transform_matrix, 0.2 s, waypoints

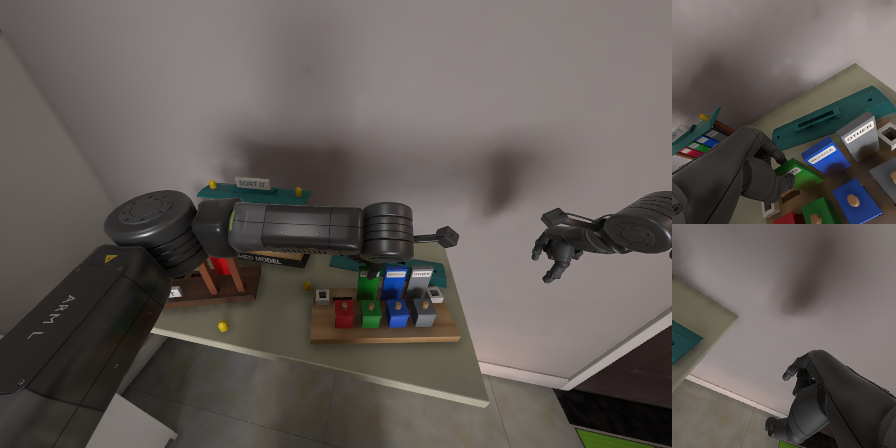R 498 -466 120, 0 0 -100, 95 -31 0, 37, tips 15 11 124, 15 83 126, 6 43 74, -10 40 66, -21 39 59. L 470 -66 123, 3 1 -100, -100 -8 -3, 0, tips 15 -37 124, 16 -59 125, 7 -45 63, -10 -42 56, -22 -42 51. Base. Camera 120 -1 501, 81 2 -58, 3 -100 0
right matrix: 0.306 0.952 -0.003 0.498 0.952 -0.306 0.002 -0.466 0.001 -0.003 -1.000 0.120; gripper: 0.037; thumb: 0.015 0.011 0.124; index: 0.015 0.083 0.126; middle: 0.006 0.043 0.074; ring: -0.010 0.040 0.066; little: -0.021 0.039 0.059
left matrix: 0.084 -0.996 0.027 0.470 -0.996 -0.084 0.012 -0.066 -0.010 -0.028 -1.000 0.123; gripper: 0.000; thumb: 0.015 -0.037 0.124; index: 0.016 -0.059 0.125; middle: 0.007 -0.045 0.063; ring: -0.010 -0.042 0.056; little: -0.022 -0.042 0.051
base: 0.000 0.000 0.000

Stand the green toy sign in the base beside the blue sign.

right matrix: 0.306 0.952 -0.003 0.498 0.952 -0.306 0.002 -0.466 0.001 -0.004 -1.000 0.120; little: -0.022 0.039 0.060
left matrix: 0.084 -0.996 0.027 0.470 -0.996 -0.084 0.011 -0.066 -0.009 -0.028 -1.000 0.119; thumb: 0.016 -0.049 0.120; index: 0.018 -0.049 0.122; ring: -0.011 -0.043 0.056
